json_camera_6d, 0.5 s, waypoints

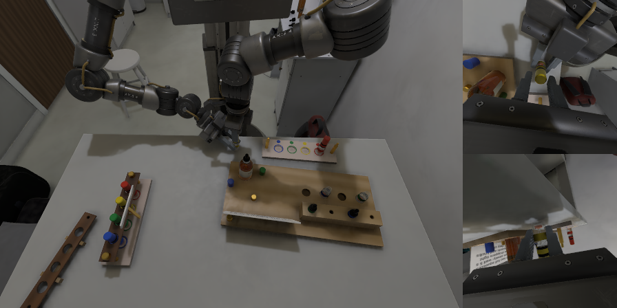R 12 -37 787, 76 62 22, 47 -74 47, 23. L 19 -67 734, 1 54 84, 28 -81 52, 30. Base. Camera 666, -1 -54 -84
{"right": {"position": [0.012, -0.037, 0.787], "rotation": [-0.456, 0.255, 0.852, 0.469, -0.745, 0.474], "gripper": 0.023}, "left": {"position": [0.019, -0.067, 0.734], "rotation": [-0.961, -0.228, 0.160, 0.278, -0.808, 0.520], "gripper": 0.030}, "base": [0.000, 0.000, 0.000]}

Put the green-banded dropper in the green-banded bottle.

{"right": {"position": [0.013, -0.037, 0.787], "rotation": [-0.451, 0.250, 0.857, 0.479, -0.742, 0.469], "gripper": 0.000}, "left": {"position": [0.027, -0.072, 0.706], "rotation": [-0.997, -0.056, 0.050, 0.074, -0.838, 0.541], "gripper": 0.030}, "base": [0.000, 0.000, 0.000]}
